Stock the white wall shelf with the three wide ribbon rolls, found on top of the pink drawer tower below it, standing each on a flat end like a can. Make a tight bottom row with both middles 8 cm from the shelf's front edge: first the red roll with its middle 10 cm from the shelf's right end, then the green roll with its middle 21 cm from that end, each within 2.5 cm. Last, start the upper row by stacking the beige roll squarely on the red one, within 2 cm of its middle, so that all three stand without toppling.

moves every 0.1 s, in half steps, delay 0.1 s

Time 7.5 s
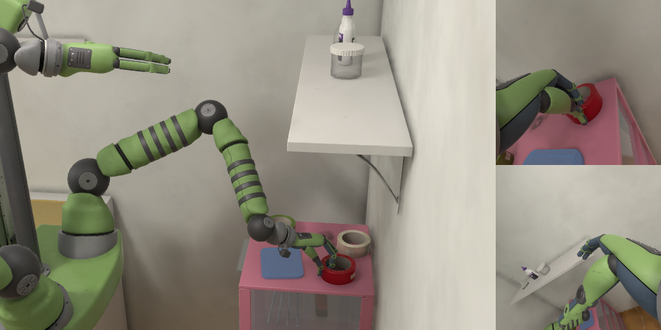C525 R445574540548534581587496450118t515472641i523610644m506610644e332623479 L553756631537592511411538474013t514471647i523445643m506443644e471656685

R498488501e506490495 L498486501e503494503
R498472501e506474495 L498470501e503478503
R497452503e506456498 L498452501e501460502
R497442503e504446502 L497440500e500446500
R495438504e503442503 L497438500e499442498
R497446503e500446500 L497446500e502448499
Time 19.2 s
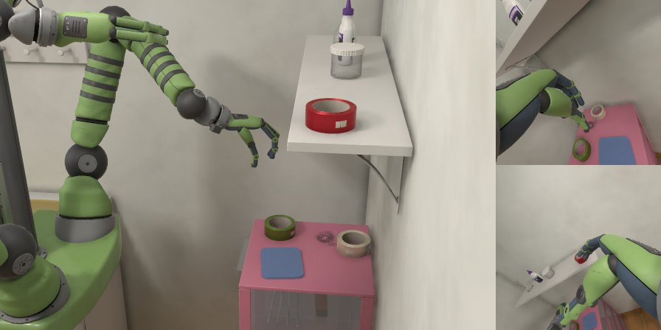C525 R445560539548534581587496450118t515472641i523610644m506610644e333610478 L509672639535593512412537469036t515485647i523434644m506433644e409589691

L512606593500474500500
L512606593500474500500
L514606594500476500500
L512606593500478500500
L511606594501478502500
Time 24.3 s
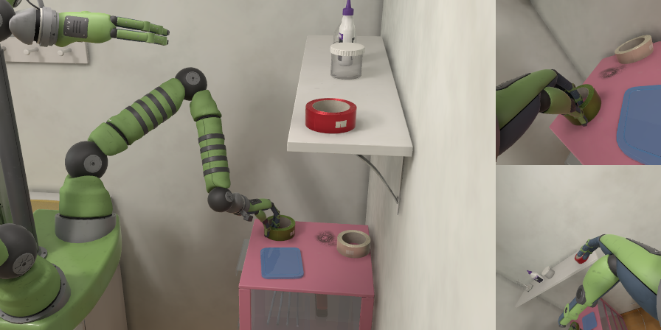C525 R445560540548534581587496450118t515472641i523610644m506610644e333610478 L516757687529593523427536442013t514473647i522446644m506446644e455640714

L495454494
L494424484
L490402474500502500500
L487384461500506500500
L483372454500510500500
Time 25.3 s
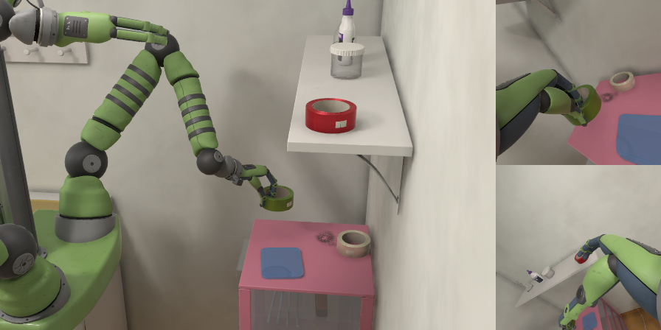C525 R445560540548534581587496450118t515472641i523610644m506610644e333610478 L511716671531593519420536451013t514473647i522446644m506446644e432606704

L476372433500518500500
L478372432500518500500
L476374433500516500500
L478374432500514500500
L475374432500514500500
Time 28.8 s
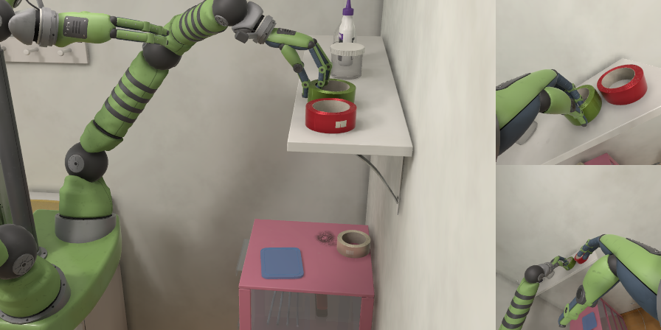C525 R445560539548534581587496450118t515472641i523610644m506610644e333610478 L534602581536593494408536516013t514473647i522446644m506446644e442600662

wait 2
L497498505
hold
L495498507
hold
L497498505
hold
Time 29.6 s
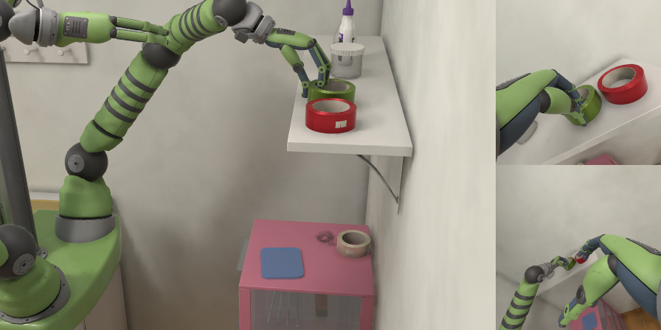C525 R445560539548534581587496450118t515472641i523610644m506610644e333610478 L534602581536593494408536516013t514473647i522446644m506446644e441599663

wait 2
L497500503
L497504503e507504505
L497508503t503483500
L497512503
L497512503
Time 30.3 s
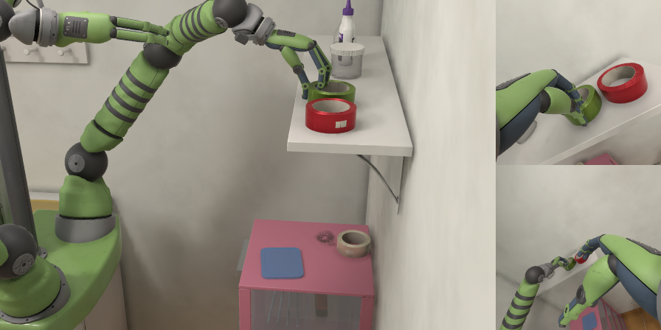C525 R445560539548534581587496450118t515472641i523610644m506610644e333610478 L534603581536593494408536516012t514473647i522446644m506446644e442600664

L495512504
L495512504
L498514504
L500498503
hold
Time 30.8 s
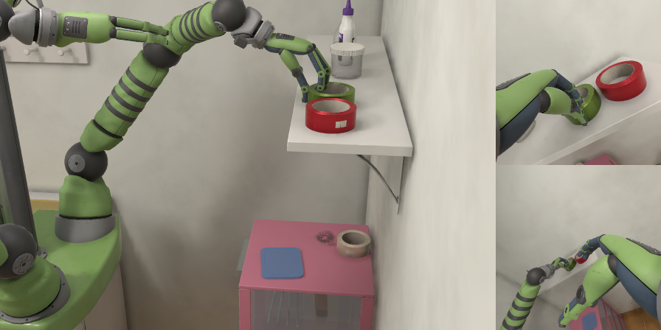C525 R445560539548534581587496450118t515472641i523610644m506610644e333610478 L533604581536593493408537516012t514472647i522446644m506445644e442600665

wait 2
L497498503
hold
Lt501492500i500506498m500504499
Lt500501500i500501500m500501500
Li500499500m500499500
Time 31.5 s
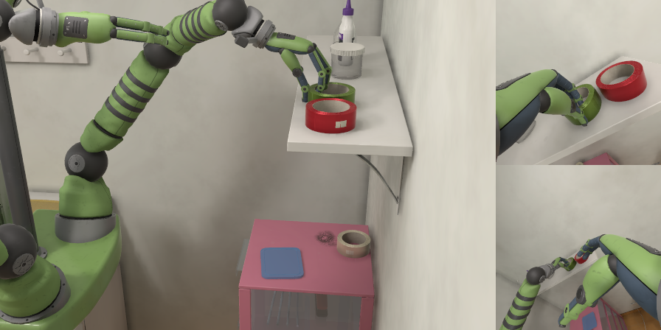C525 R445560539548534581587496450118t515472641i523610644m506610644e333610478 L534604581536593494408536516014t514474647i523445644m506445644e442600664

Lt500501500i499498500m500498500
Lt500501500i500498499m500497499
Lt500503500i500497499m500497499
Lt501509500i500491500m500492500
Lt501509499m500493500
Lt501506499i500495500
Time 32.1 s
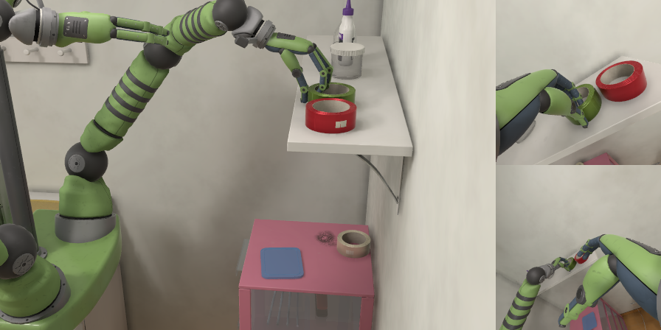C525 R445560539548534581587496450118t515472641i523610644m506610644e333610478 L534604581536593494408536516027t515480647i522438644m506438644e442600664

Lt500501500
Lt500499500
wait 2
L495480507t500502500i501498500m500498500
L491464511
L470456526
L446460547
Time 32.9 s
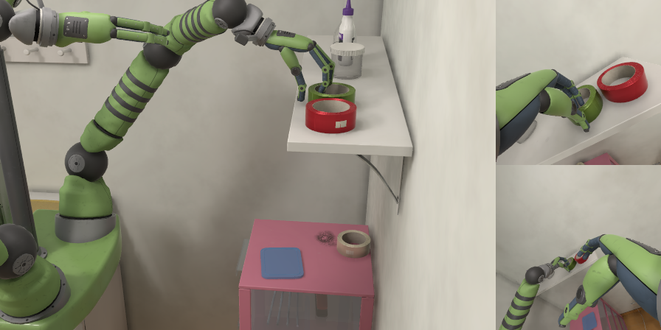C525 R445560539548534581587496450118t515472641i523610644m506610644e333610478 L533601582536593494408536516036t515485647i523434644m506434644e441599664

L422480571500496500500
L406504587500494500500e406458599
L405536592500490500500e386458600
L410562592500488500500
L424586586500484500500
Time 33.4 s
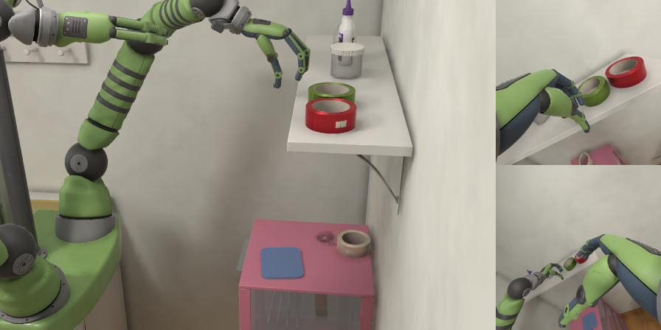C525 R445560539548534581587496450118t515472641i523610644m506610644e333610478 L517601597537593495408537513037t515485647i523433644m506433644e421591682

L437602579501484502500
L456616571501482502500
L473626566501482502500
L490630562500482500500
L503632561500482500500
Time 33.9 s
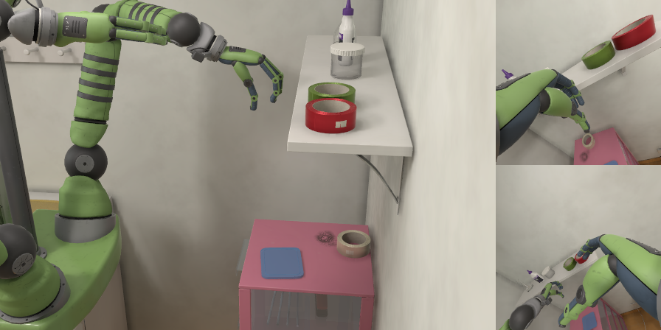C525 R445560539548534581587496450118t515472641i523610644m506610644e333610478 L507623612537593500407537502037t515485647i523433644m506433644e398585686

L517630559498482501500
L526628557500484500500
L539626556500484500500
L547624557500484500500
L556620555500484500500e589530526
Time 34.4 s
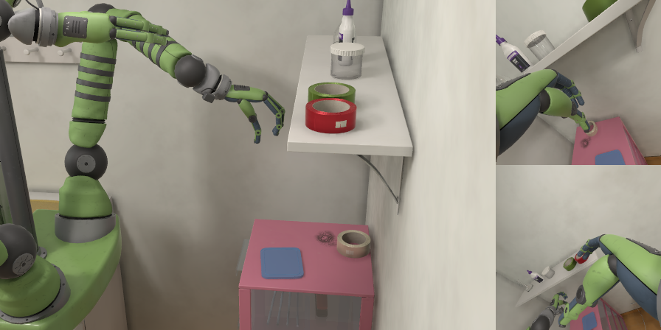C525 R445560540548534581587496450118t515472641i523610644m506610644e333610478 L512650624537593504408538491037t515485647i523433644m506433644e403587688

L563618557500484500500e599538528
L569614557502486499500e602546528
L571610557500486497500e602552525
L576608556500484497500
L577606555499482498500
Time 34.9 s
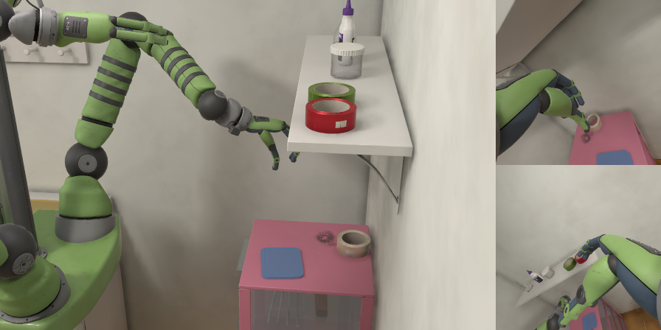C525 R445560540548534581587496450118t515472641i523610644m506610644e333610478 L526674636537593508409538481037t515485647i523433644m506433644e424596694

L580604555500482500500
L583604555502482499500
L583604555502482499500
L583604552500482497500
L582604551500482497500
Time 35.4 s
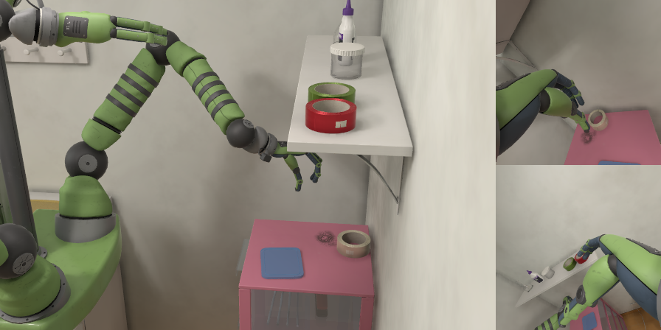C525 R445560540548534581587496450118t515472641i523610644m506610644e333610478 L543696647536593513413538469037t515485647i523433644m506433644e444611696

L582604551500484497500e582592505
L580606549500486497500e576596505
L579608551500488497500
L575608546502490499500
L568608541
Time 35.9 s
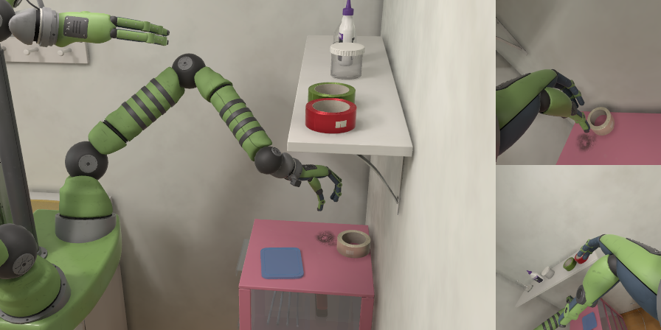C525 R445560540548534581587496450118t515472641i523610644m506610644e333610478 L560718658535592517417539460037t515485647i523433644m506433644e460630697

L556602533
L542594527499500498500
L527578519499500498500
L515562511
L507540505
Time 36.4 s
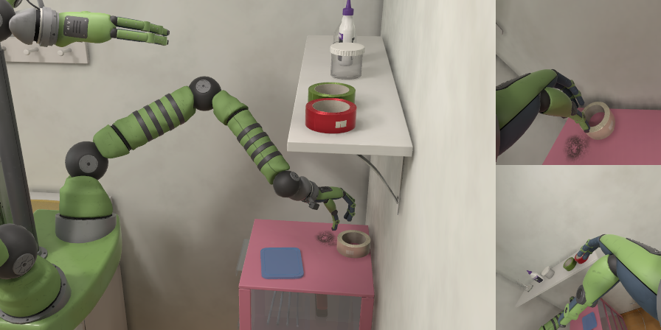C525 R445560540548534581587496450118t515472641i523610644m506610644e333610478 L570738664534592518418539459037t515485647i523433644m506433644e468645696

hold
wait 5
L499498498
hold
hold
L497518497
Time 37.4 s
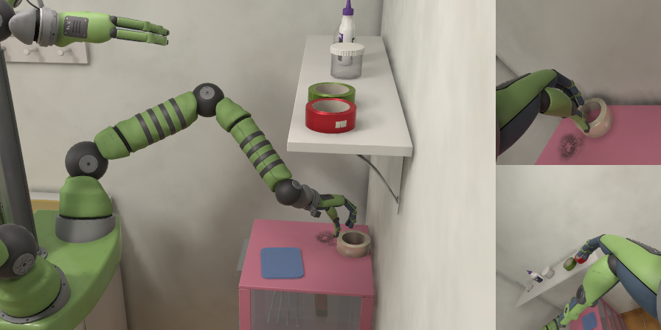C525 R445560540548534581587496450118t515472641i523610644m506610644e333610478 L571742664535592518418539459037t515485647i523433644m506433644e469647696

L499540496
L499560496
L500566497
L499560498
L497548500
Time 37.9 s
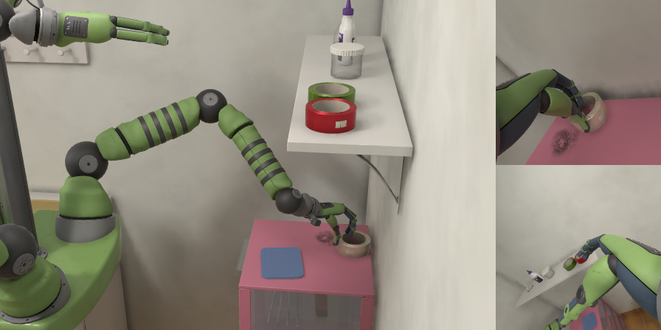C525 R445560540548534581587496450118t515472641i523610644m506610644e333610478 L571751663535592518418539458037t515485647i523433644m506433644e472654694

L497530500
L498514501
hold
hold
hold
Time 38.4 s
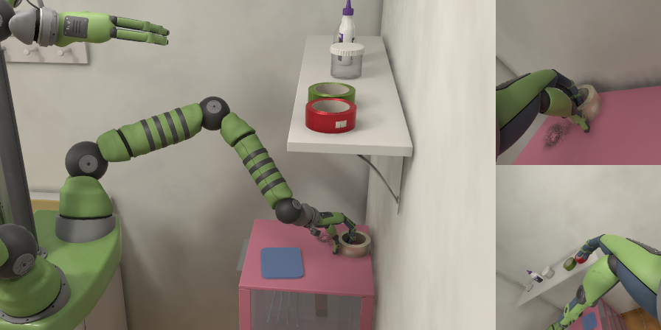C525 R445560540548534581587496450118t515472641i523610644m506610644e333610478 L571756663535592518418539459037t515485647i523433644m506433644e473657694

Lt500498500i500502500m500503500
Lt500492500i500508500m500508500
Lt500488500i500512500m500512500
Lt500488499i500512500m500512500
Lt500490499i500505500m500505500
L497498500t501500500i499501499m500501499
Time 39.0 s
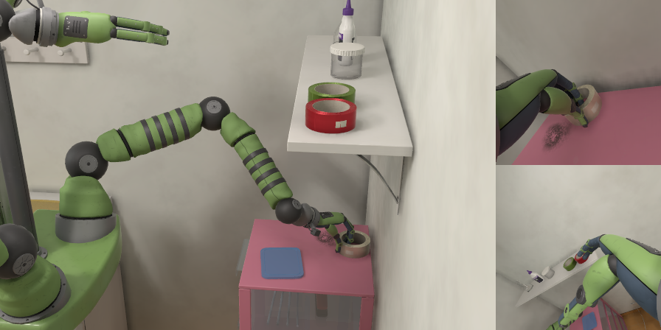C525 R445560540548534581587496450118t515472641i523610644m506610644e333610478 L571756663535592518418539459015t515474646i524443645m507445645e473657694

Lt500495501i498505498m499503498
Lt501488500i498510496m499506497
Lt501482499i498512495m499507497
Lm500506497
Lt501482499i498512495m500507497
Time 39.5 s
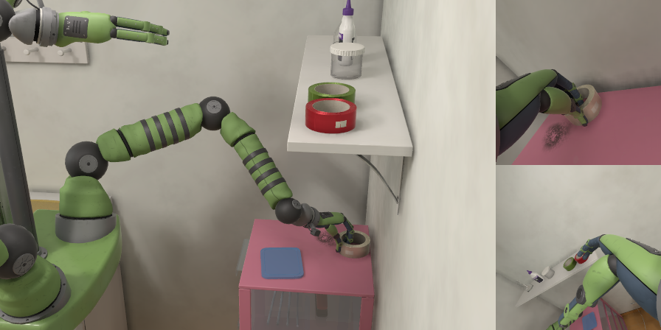C525 R445560540548534581587496450118t515472641i523610644m506610644e333610478 L571756663535592518418539459014t515473647i523444644m506445644e473657694

hold
hold
L496478498e495492507
L490456495
L480426486
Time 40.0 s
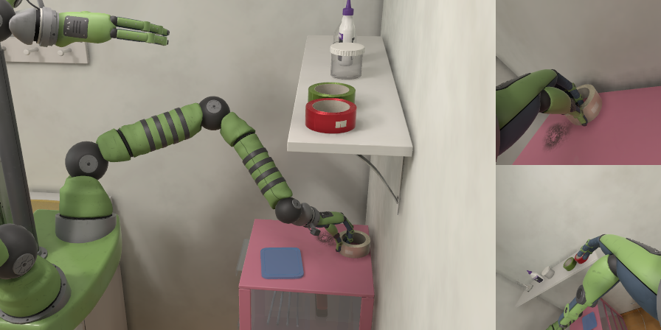C525 R445560540548534581587496450118t515472641i523610644m506610644e333610478 L571754663535592517418539459013t514473647i523445644m506445644e472655695

L466408477500502500500
L454392466500504500500
L442386458500506500500
L434384452500508500500
L430384447500510500500
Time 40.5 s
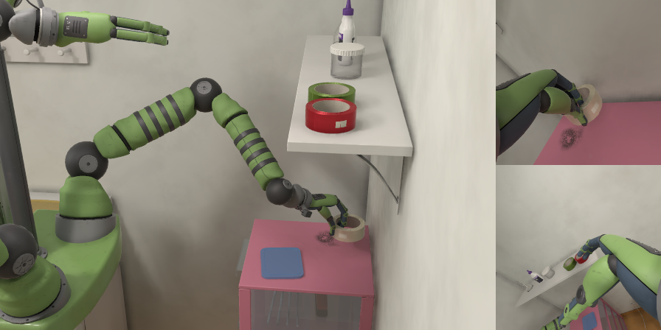C525 R445560540548534581587496450118t515472641i523610644m506610644e333610478 L562733656536592516417539461013t514473647i523445644m506445644e465638695

L427386447500512500500
L426388446500514500500
L423390445501514502500e439416500
L423392443501516502500
L423392443501516502500
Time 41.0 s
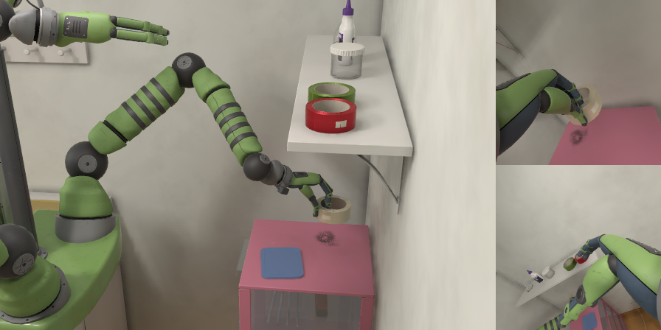C525 R445560540548534581587496450118t515472641i523610644m506610644e333610478 L547710644537592513413539469013t514473647i523445644m506445644e453620695

L423394443500516500500
L421392444500518500500
L420394442500518500500
L421392444498518501500
L423394443498518501500
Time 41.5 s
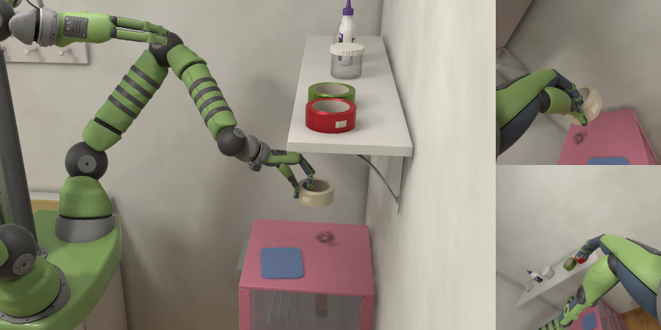C525 R445560540548534581587496450118t515472641i523610644m506610644e333610478 L531689631538592508410539480013t514473647i523445644m506445644e437604693

L424392444500518500500
L421392444500520500500
L423390443500520500500
L424390444500520500500
L426390446500520500500
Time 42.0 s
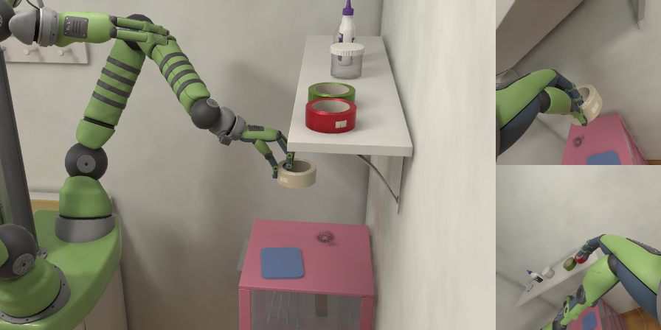C525 R445560539548534581587496450118t515472641i523610644m506610644e333610478 L516667619539592503408539493013t514473647i523445644m506445644e418592690

L427388447500520500500
L430386447500520500500
L433384447500518500500
L435382448500518500500
L440380449498518501500
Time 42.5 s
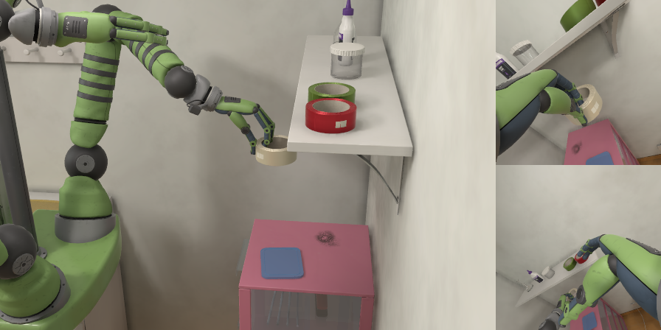C525 R445560539548534581587496450118t515472641i523610644m506610644e333610478 L502644608539592498408539505013t514473647i523445644m506445644e399585686

L445378447498518501500
L451376447500518500500
L458376446500518500500
L467374444500516500500t503483499i498511496m500508496
L481376439500516500500e574510496
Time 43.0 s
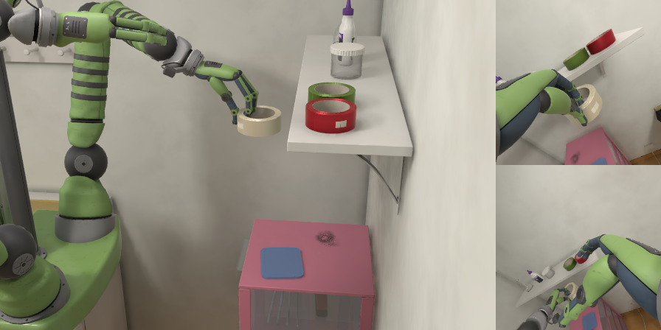C525 R445560539548534581587496450118t515472641i523610644m506610644e333610478 L492618596538592493409539517013t514473647i523445644m506445644e394584685

L497378433500514500500e611518487
L520384429499514498500e640528468
L542394423499512498500e646532441
L563412418499512498500
L579430412500510500500
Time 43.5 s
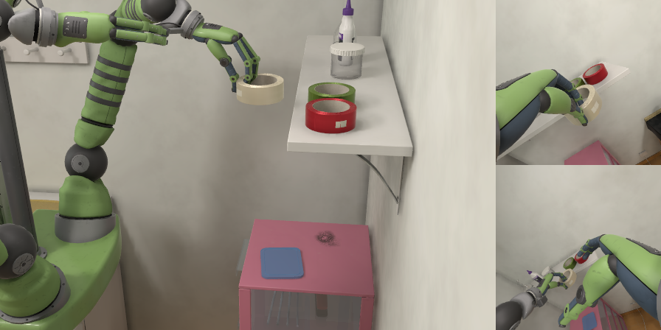C525 R445560540548534581587496450118t515472641i523610644m506610644e333610478 L497595580538592489412539526013t515473647i523445644m506445644e421589677

L592448411500508500500
L601462412
L602478419
L598490427
L588500439
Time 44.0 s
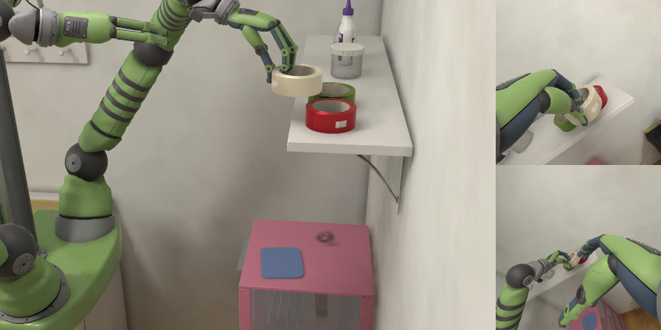C525 R445560539548534581587496450118t515472641i523610644m506610644e332610478 L517588562536593488412538529013t515473647i523445644m506445644e439598650

L575508452
L559516467
L542520482
L525514492
hold
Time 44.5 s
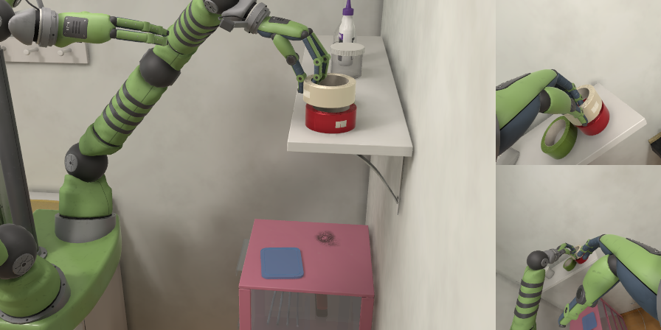C525 R445560539548534581587496450118t515472641i523610644m506610644e332610478 L530591555536592488412538529013t515473647i523445644m506445644e444604636

hold
hold
Lt501483499i499511496
hold
hold
L497498505
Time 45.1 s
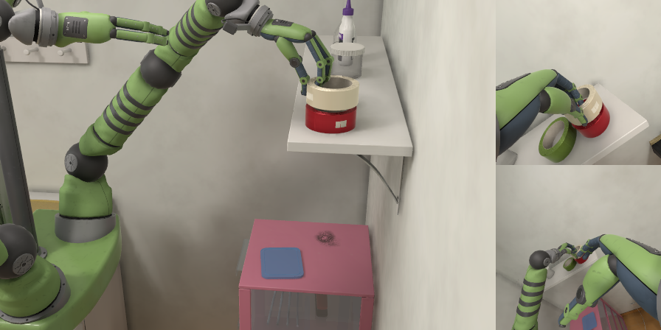C525 R445560539548534581587496450118t515472641i523610644m506610644e332610478 L530591555537592488412539529013t514473647i523445644m507445644e444604636

L497498508
Le507504505
hold
hold
hold
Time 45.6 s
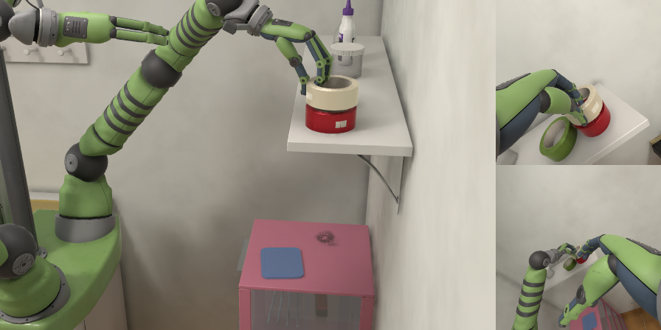C525 R445560539548534581587496450118t515472641i523610644m506610644e333610478 L530591555537592488412539529013t514473647i523445644m507445644e444605636

hold
hold
L498502504
L497508503
L497512503
L495512504
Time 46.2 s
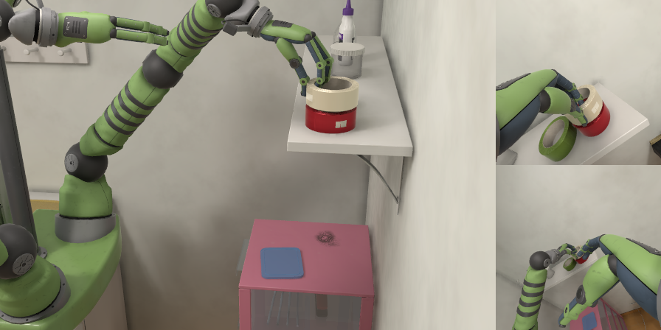C525 R445560539548534581587496450118t515472641i523610644m506610644e333610478 L530593555537592488412539529013t514473647i523445644m507445644e445605638

L497512505
L495512504
L498512504
L497498503
hold
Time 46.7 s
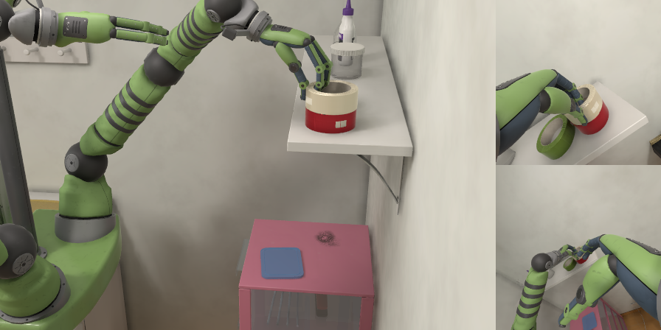C525 R445560539548534581587496450118t515472641i523610644m506610644e332610478 L530594555537592488413539529013t514472647i523445644m507444644e445604640

hold
hold
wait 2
L498498504t502486500i498509497m499507497
Lt501494500i499504499m500503499
Lt500501500i500499500m500499500
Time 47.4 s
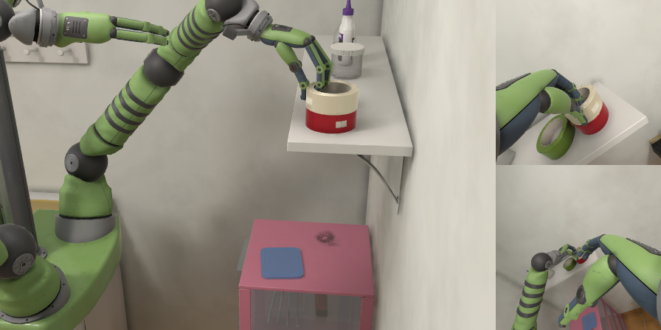C525 R445560539548534581587496450118t515472641i523610644m506610644e333610478 L530594555537592488412539529014t514473647i523444644m506444644e445605639

Lt500501500
Lt500502500i500498499m500498499
Lt500502500m500498499
Lt500505500i500495500m500496500
Lt500510500i500491500m500493500
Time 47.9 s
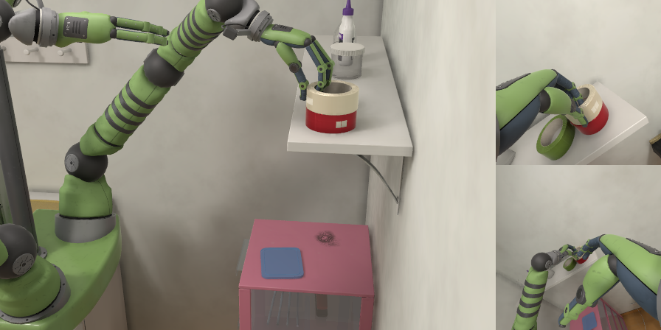C525 R445560539548534581587496450118t515472641i523610644m506610644e333610478 L530594555537592488412539529021t514476647i523441644m507441644e445605639

Li500493500
Lt500504500i500497500
hold
Li500501500
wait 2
L495480504t500505500i500495500m499495500
L492460507t501511499i500490500m499490500
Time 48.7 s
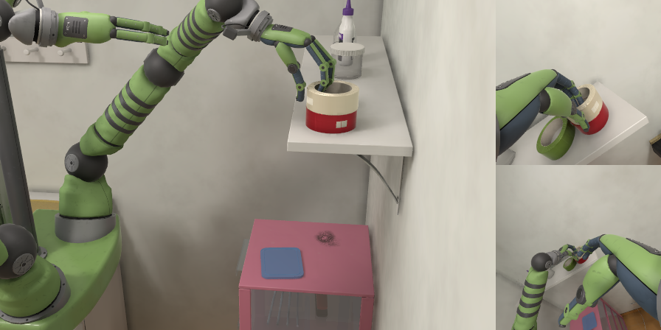C525 R445560539548534581587496450118t515472641i523610644m506610644e332610478 L530594555537592488413539529034t514483647i523435644m507435644e445605639

L479436516t501515498i500485500m500485500
L463420527t500517498i500484500m500484500
L439416546
L418420561t500507499
L400442574
